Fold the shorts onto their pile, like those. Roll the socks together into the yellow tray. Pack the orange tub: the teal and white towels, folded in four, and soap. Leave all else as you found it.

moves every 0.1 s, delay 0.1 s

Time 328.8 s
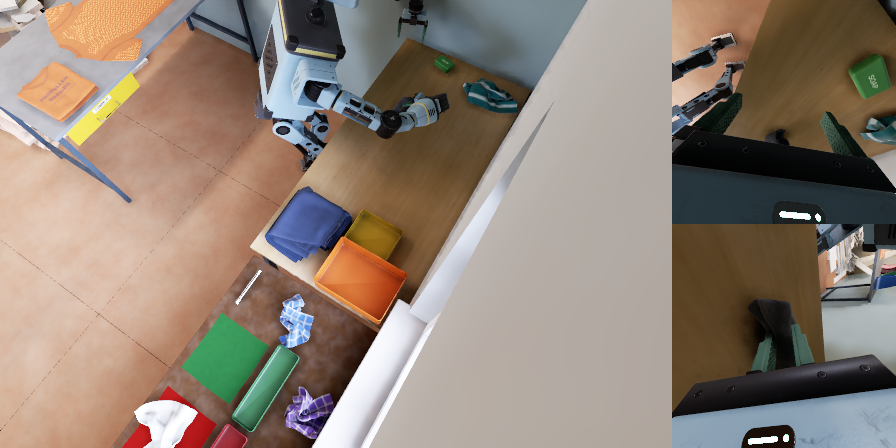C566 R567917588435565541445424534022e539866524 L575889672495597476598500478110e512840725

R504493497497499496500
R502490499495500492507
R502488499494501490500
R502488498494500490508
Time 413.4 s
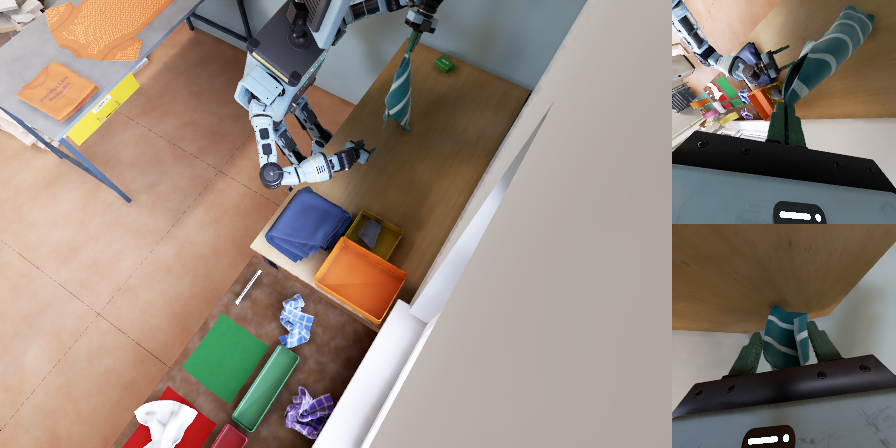C566 R520899521550554568420500560061e418863461 L554799560466583455588544516002e548803638

R518505528506493497500
R519504527506493496497
R518505528505493496500e526516515
R518503527505493497497e526514516
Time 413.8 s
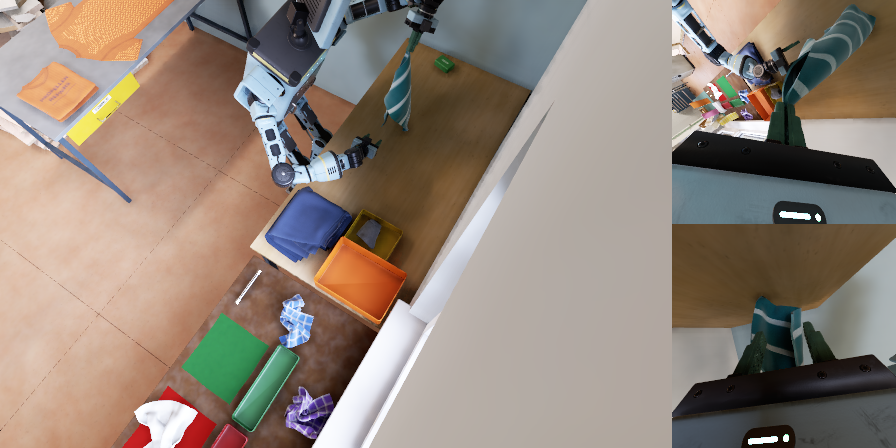C566 R529901534545545577414500550052e429871466 L555800560466583455588544516002e548803638

R517504527506493497500e525515519
R517504526505494497500
R514505523503497498500
R509508519
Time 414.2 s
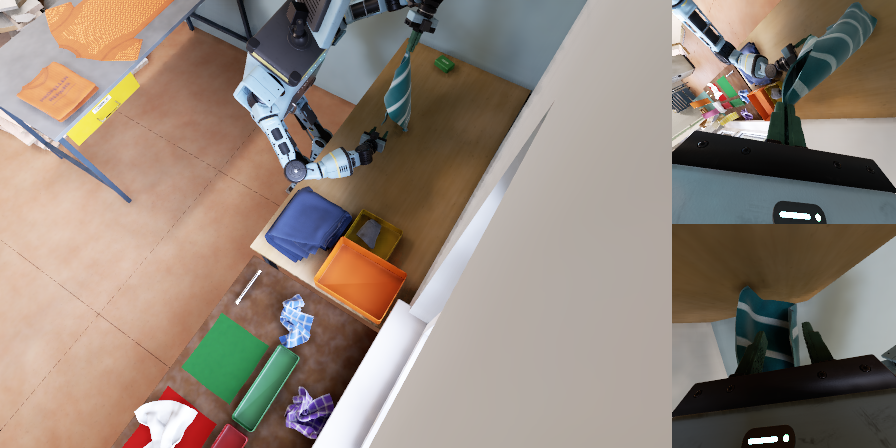C566 R536903545539537585409500541049e440878474 L554799560466583455588544516002e548803638

R507508517
R508507517
R508507518
R507507516
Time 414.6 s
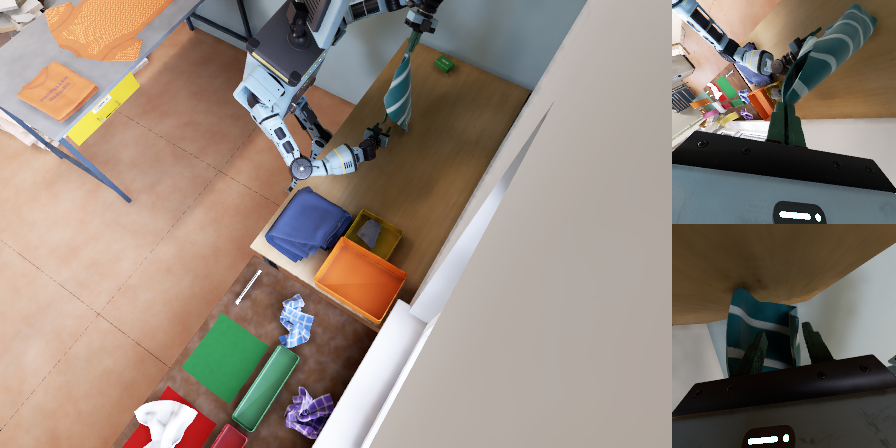C566 R540906553539536585409500542049e445881479 L554799560466583455588544516002e548803638

R504504510
hold
hold
hold
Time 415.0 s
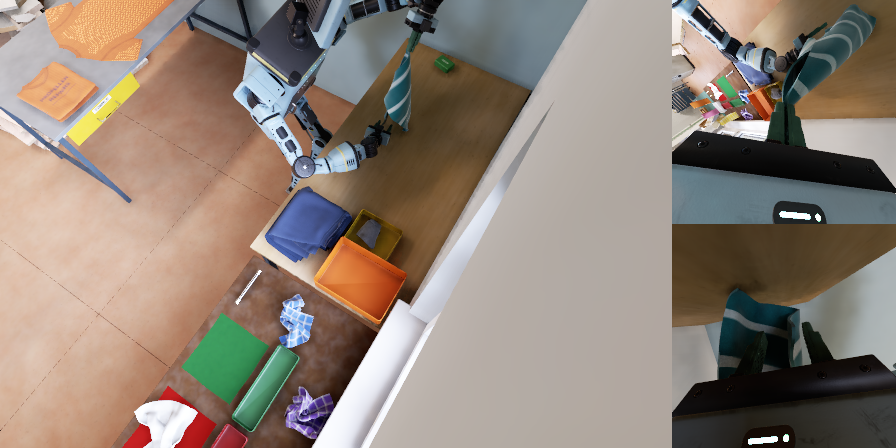C566 R541908557539536585409500542049e448882482 L554799560466583455588545516002e548803638

hold
hold
hold
hold
R500500500500500500488
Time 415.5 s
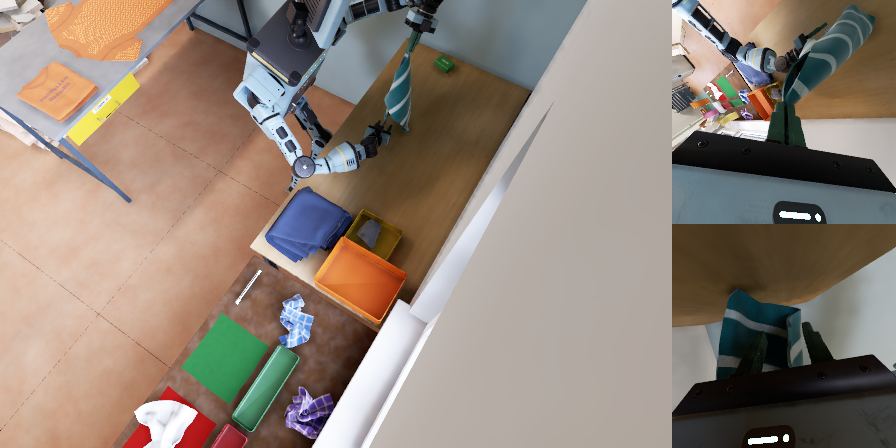C566 R541908557539536585409500542049e448882482 L554799560466583455588545516002e548803638

hold
hold
hold
R500500500500500500487
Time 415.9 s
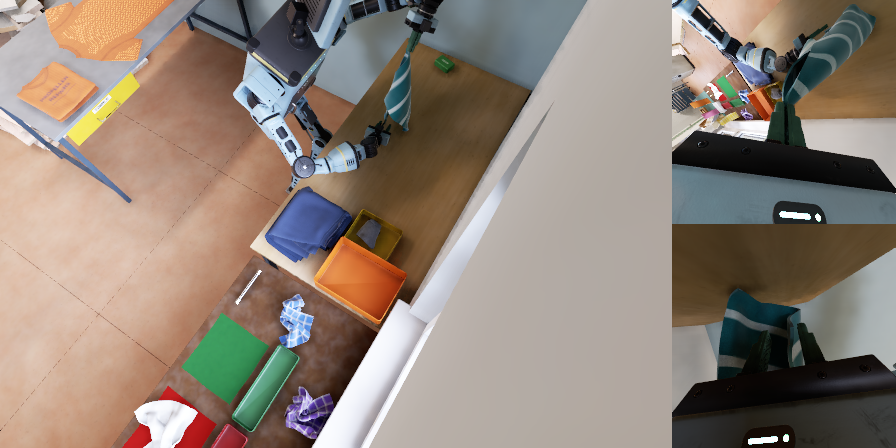C566 R541908557539536585409500542037e448882482 L554799560466583455588545516002e548803638

hold
hold
hold
R500500500500500500488
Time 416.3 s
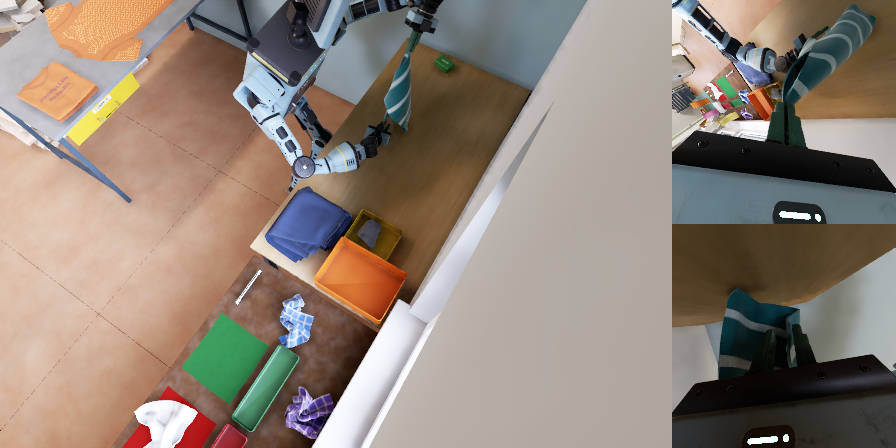C566 R541908557539536585409500542024e448882482 L554799560466583455588545516002e548803638

hold
R500500500500500500488
hold
hold
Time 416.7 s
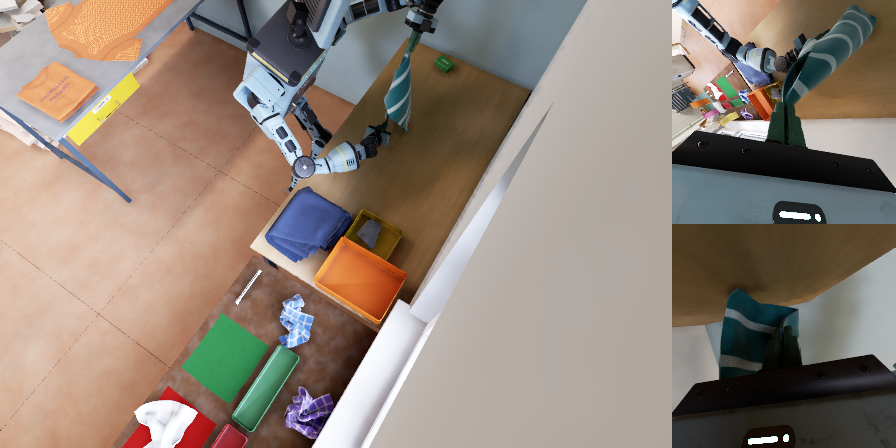C566 R541908557539536585409500542003e448882482 L554799560466583455588545516002e548803638

hold
hold
hold
hold
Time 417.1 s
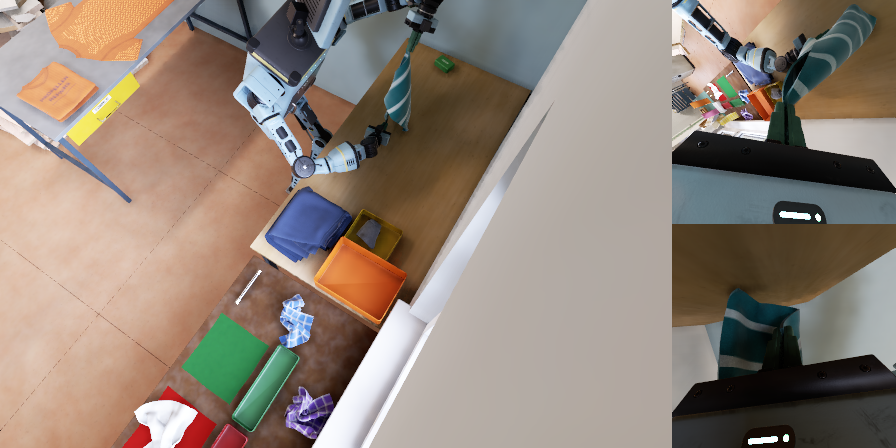C566 R541908557539536585409500542003e448882482 L554799560466583455588545516002e548803638

hold
hold
hold
hold
hold
R501500500
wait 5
R495499494498500501500e497493492 L501501504502495503500
R491497488496500502500e494487486 L503502509503491506500
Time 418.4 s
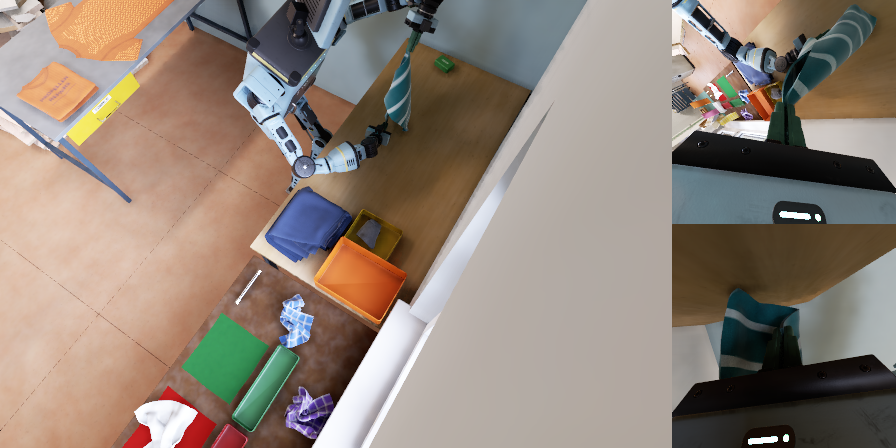C566 R542908557539536585409500542003e448882482 L554799560466583455588545516002e548803638

R489496485495500502500 L504502511503491507500
R488496485495500503500 L504503512504491507500
R488495485495501503500 L503504511504490508500
R488495485495501503500 L503504511504489508500
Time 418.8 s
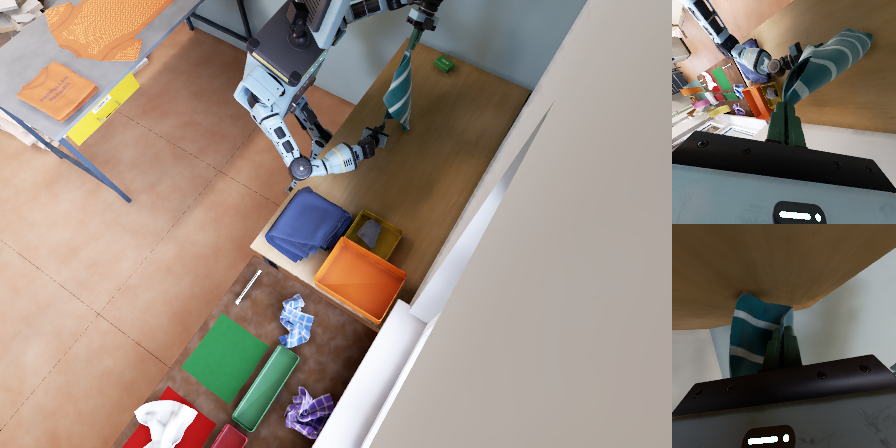C566 R537906551538543582409500542003e445877476 L556801564465582455580551530002e549805642

R488493484495500503500 L503504512505489508500e500501514
R488493484494500503500 L503505512505489508500
R488492484494501503500 L503506512504489508500
R487492484494501504500e491480488 L504507512504489509500
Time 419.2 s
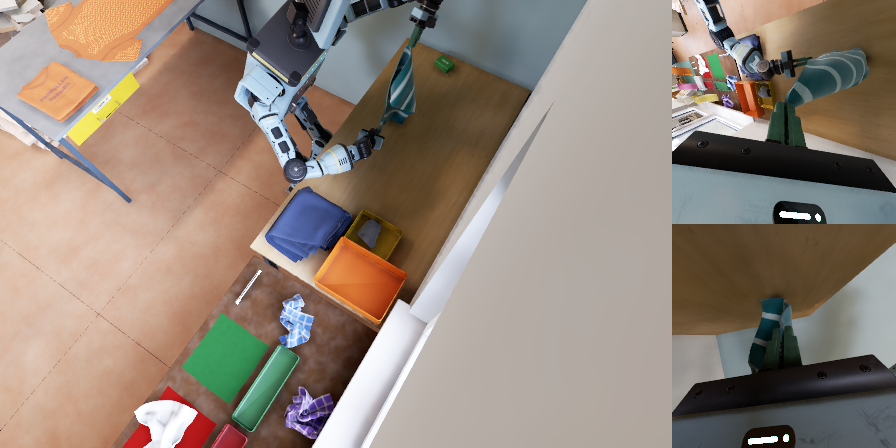C566 R532903544537552577410500543003e440870470 L557803569463581454567558547002e549806648

R487491483494500504500e492479488 L504507512505488509500
R488490483494500503500 L503508512505488509500
R487490484494501504500 L502509512505488509500
R488488484493501504500 L502509512505488509500
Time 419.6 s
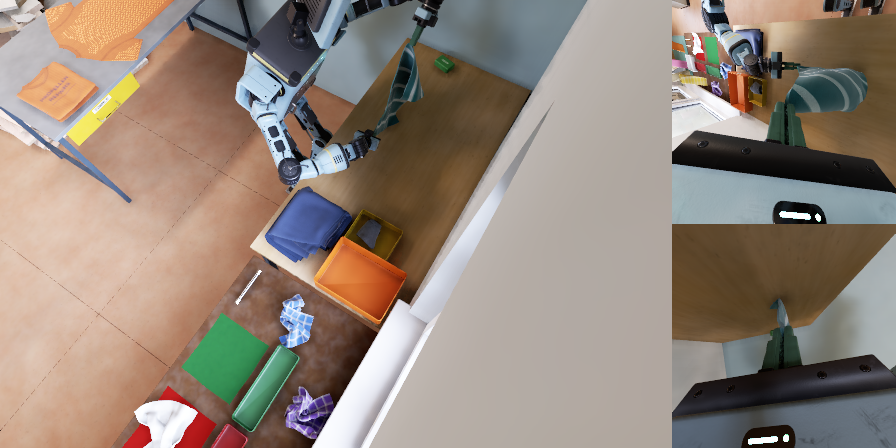C566 R526900536535560572410499544003e436862465 L559806574460579453549561561002e550809654

R488488484493501504500 L502510511505488509500
R488488484494501504500 L502511511505487509500
R488487484494500503500 L502512511505487509500
R488486484493500503500 L501512511505487509500
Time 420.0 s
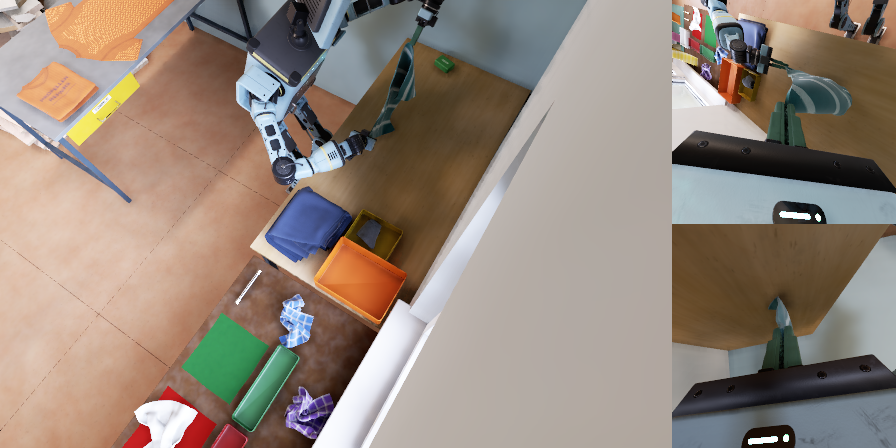C566 R520894529532569564411498546003e432855462 L560811579459577451528561574002e551812661

R488485485493501504500 L501512510505487510500
R489485485493501504500 L501513510505488510500e497506517
R490485486493501504500 L501514509505488510500e497506516
R490484486494501504500 L500513509505487509500e497507516
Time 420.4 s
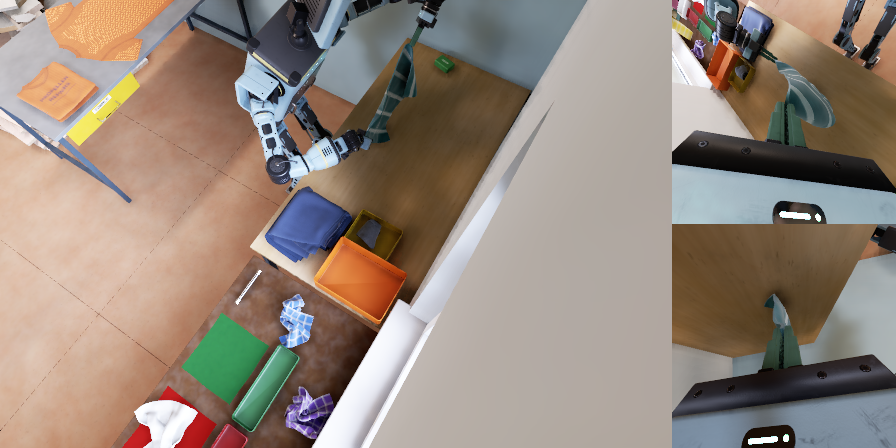C566 R515888522529577556412499547003e428848460 L560816584458575449504557582002e550816668

R489485487494501504500 L500515508505487509500e497507515
R490483487493500503500 L499514508505487509500
R490483487493501504500e498483499 L499515508505487510500
R491482488493501504500e497482499 L499515507505487509500
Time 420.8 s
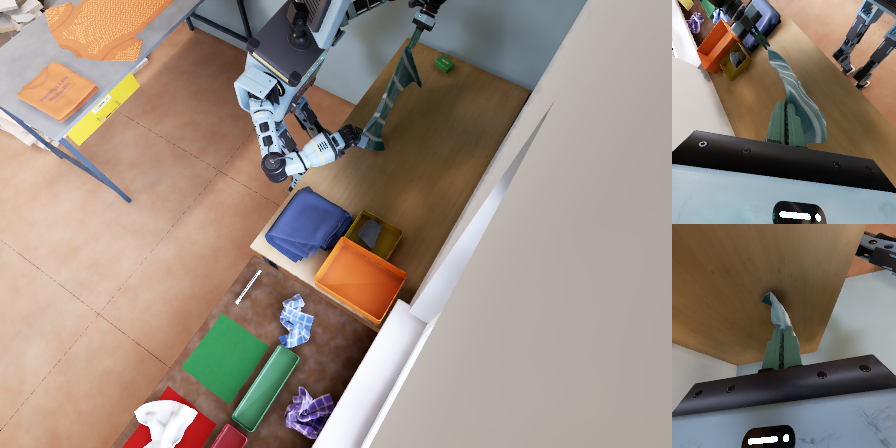C566 R510881516525584548412499548003e426842458 L560823587458573447480550584002e549819676

R491483489494501504500e499486500 L499516506505488509500
R492483490494501504500e499487500 L499515506505488509500
R492483490494501504500e501486501 L498516505505488509500
R493482490494500503500 L497516505505488509500
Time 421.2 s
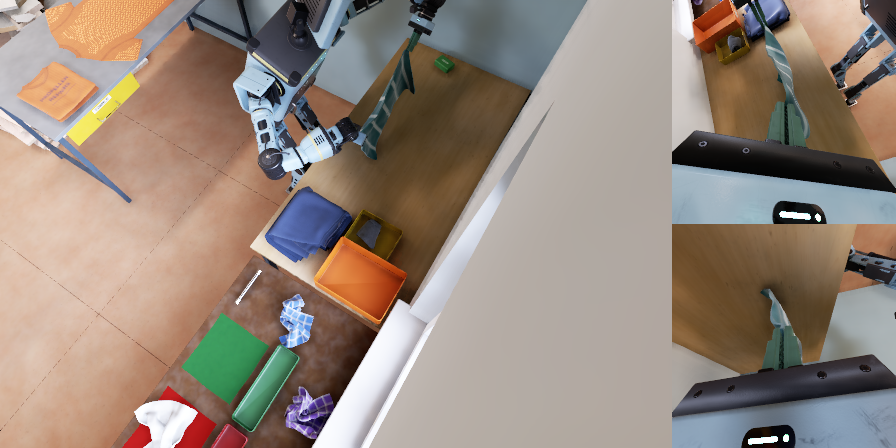C566 R506873511521590539413499550003e425835458 L560830590458572444457539582002e547822682

R493483491494500503500 L498516505505488509500
R494482492494501503500 L498515504504488508500
R494482493494501504500 L497516503504489508500
R495483493494501504500 L497516502505489508500
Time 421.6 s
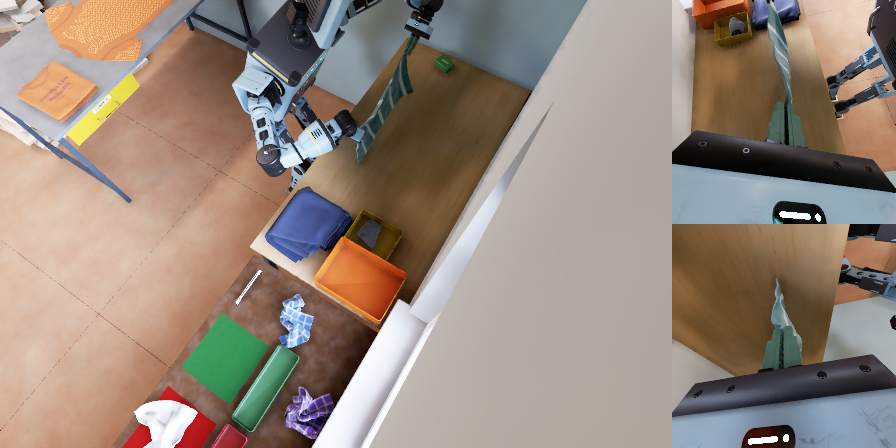C566 R503865507517594530414499550003e425830459 L558837592459571442439526575002e545825687

R495484494494501503500 L497515501505489508500
R495484494494501503500 L496515502504489508500
R495484495494501503500 L496514501504490507500
R496485496495501503500 L496514501504490507500
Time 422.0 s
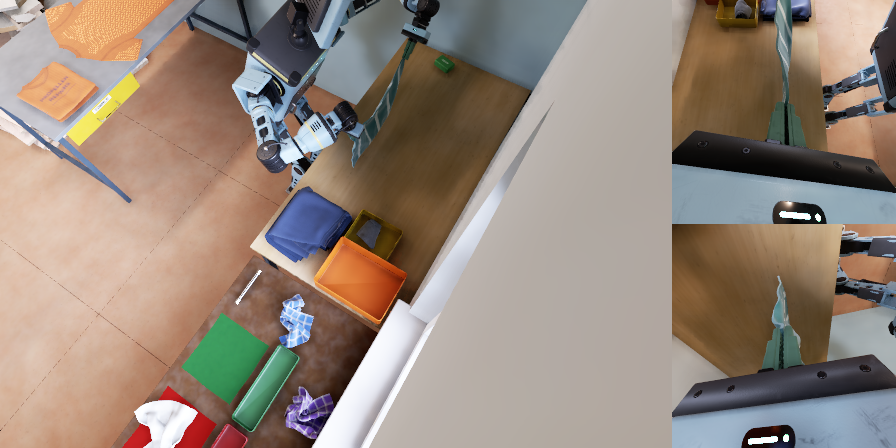C566 R501858504512597521414500552003e427825460 L557844593461570440424512564002e543827691

R497485496495501503500e503485503 L496514500503490507500
R497486496496500502500 L496513500503491506500
R498491498498500501500 L498507500502495504500
hold
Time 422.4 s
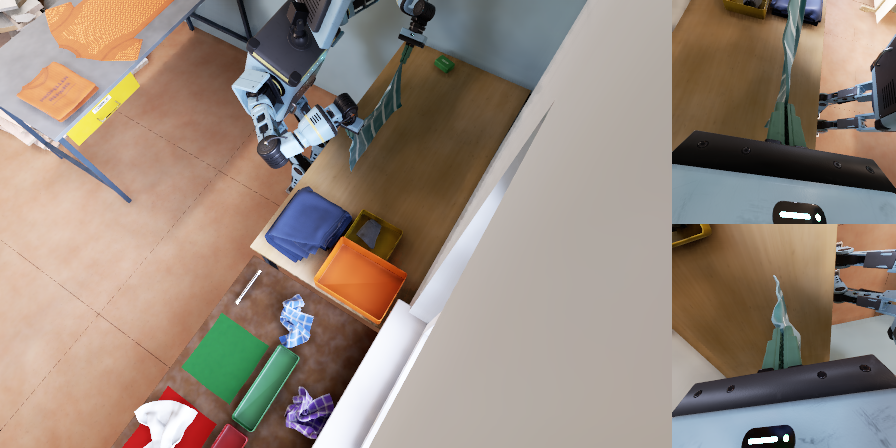C566 R499851502509599514415500552003e428819461 L555850593463570439415501553002e541830694

hold
hold
hold
hold
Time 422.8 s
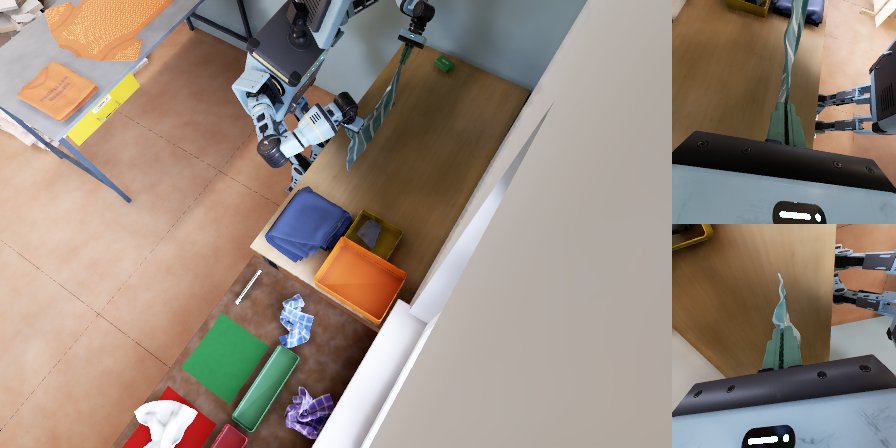C566 R499851502508599513415500552003e428819461 L555850593462569439415500552002e541830694

hold
hold
hold
hold
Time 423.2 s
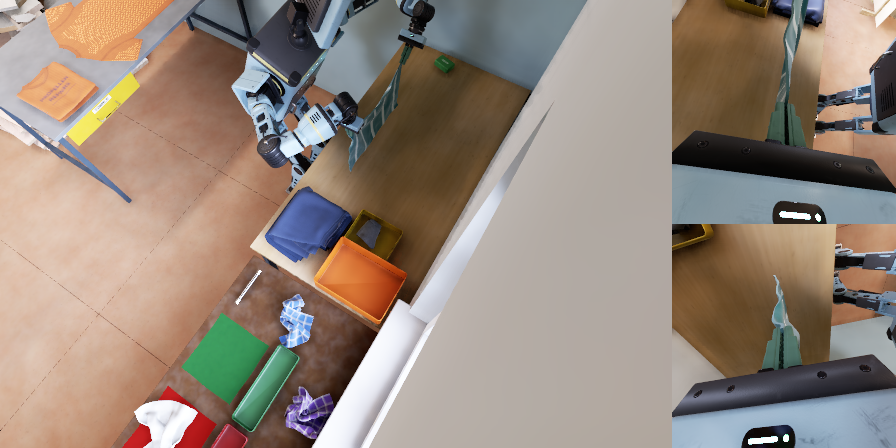C566 R499851502508599513415500552003e428819461 L555850593462569439415500552002e541830694

hold
hold
hold
hold
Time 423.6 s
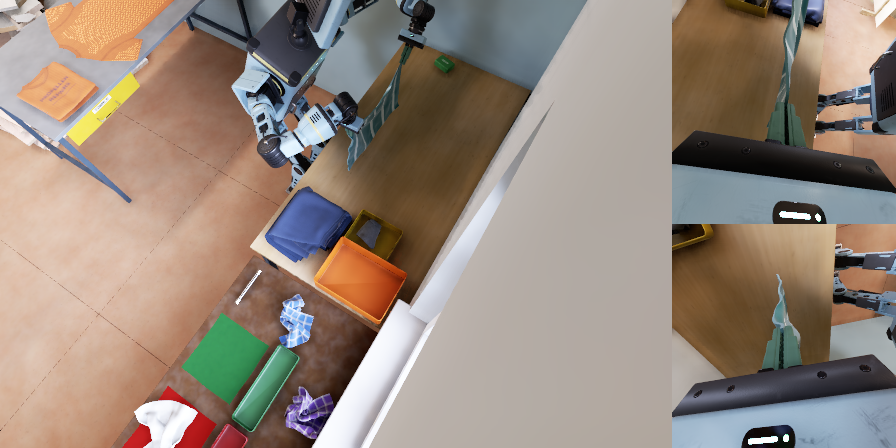C566 R499851502508599513415500552003e428819461 L555850593462569439415500552002e541830694

hold
hold
hold
hold
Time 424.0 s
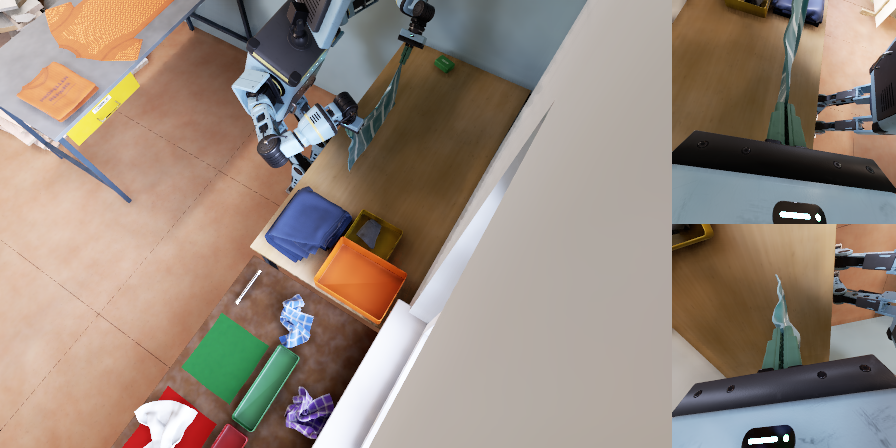C566 R499851502508599513415500552003e428819461 L555850593462569439415500552002e541830694

hold
hold
hold
hold
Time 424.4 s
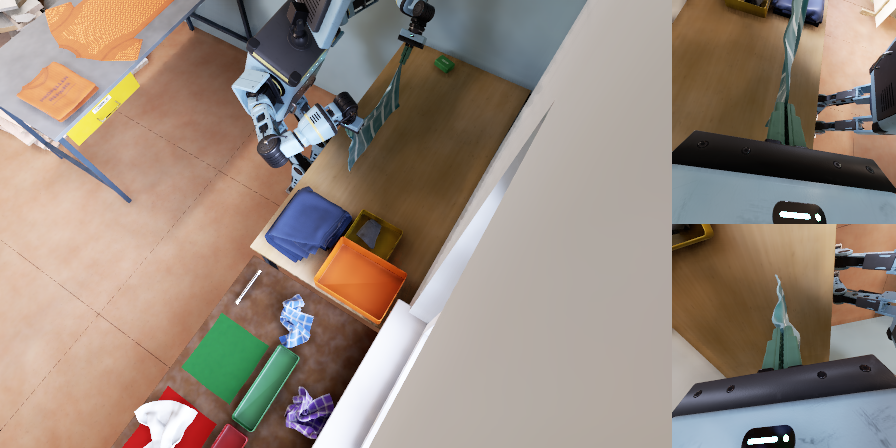C566 R499851502508599513415500552003e428819461 L555850593462569439415500552002e541830694

hold
hold
hold
hold
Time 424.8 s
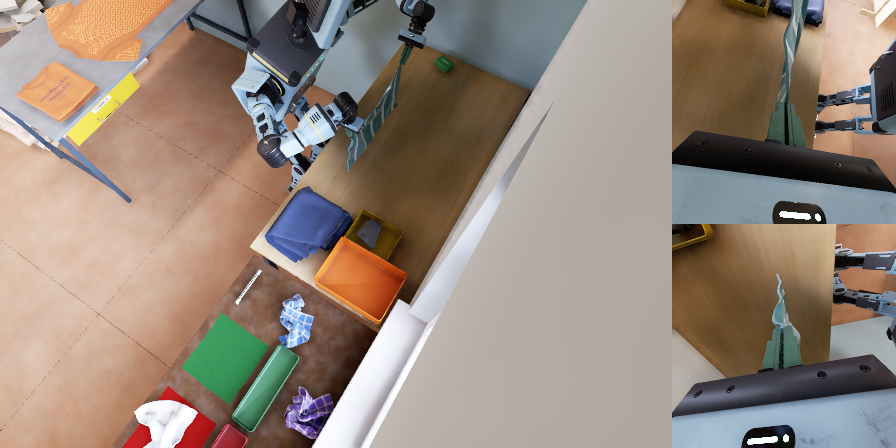C566 R499851502508599513415500552003e428819461 L555850593462569439415500552002e541830694

hold
hold
hold
hold
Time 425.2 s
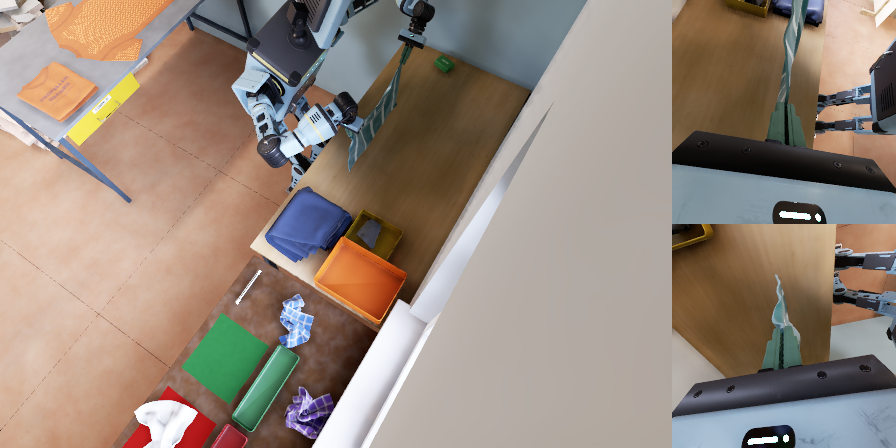C566 R499851502508599513415500552003e428819461 L555850593462569439415500552002e541830694

hold
hold
hold
hold
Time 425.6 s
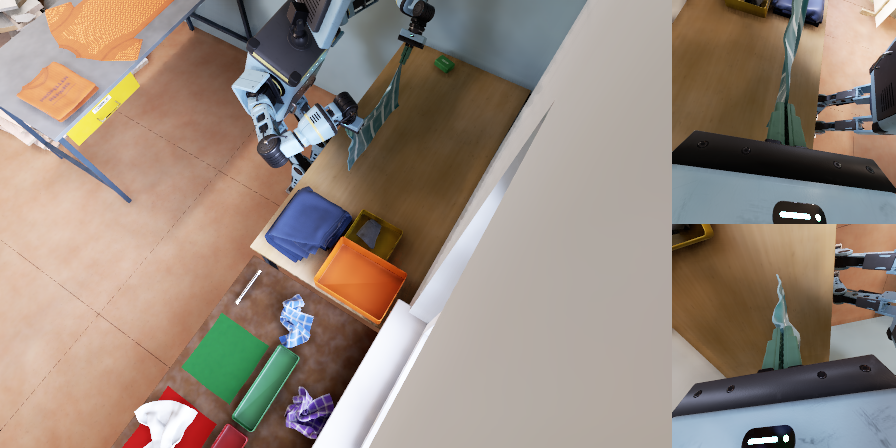C566 R499851502508599513415500552003e428819461 L555850593462569439415500552002e541830694

R499511499499500500500 L501507502
R499522498 L503514504501501499500
R500523498 L503517503
R501518498500501501500 L502517500500500500500
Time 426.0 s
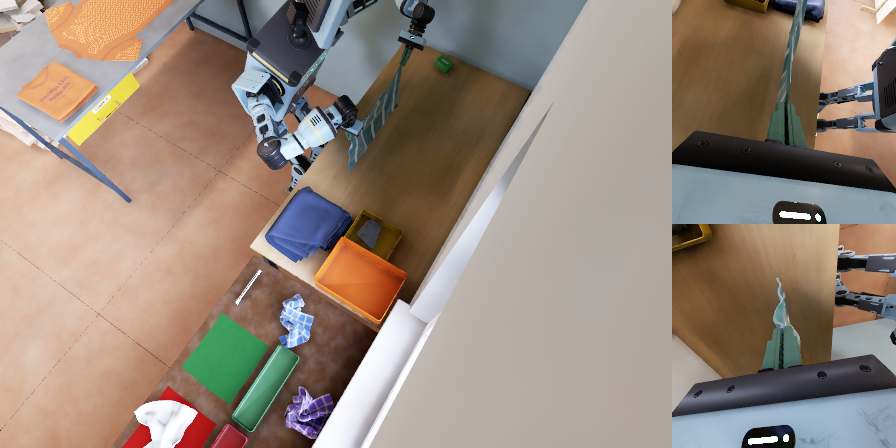C566 R499857502508599513415501552003e428821461 L556854594462570439415500553002e541831694

R504516497 L504516498
R508514495500500500500 L508515496e503500496
R509514494 L510514494
R510514493 L510514493
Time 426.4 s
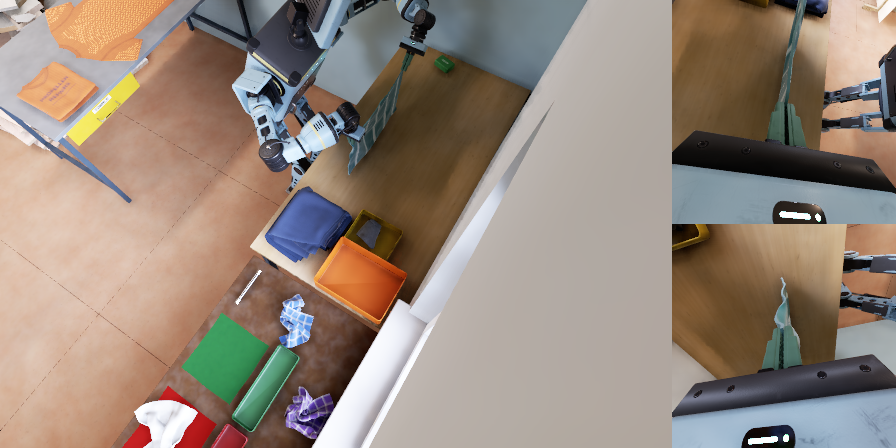C566 R501863500507599513415500552003e429825460 L558861593462570439415500553002e542832694

R515515491 L515516491
R520516488501500499500 L520517489
R522516487e508505502 L522517488
R522517486501501499500 L522517487
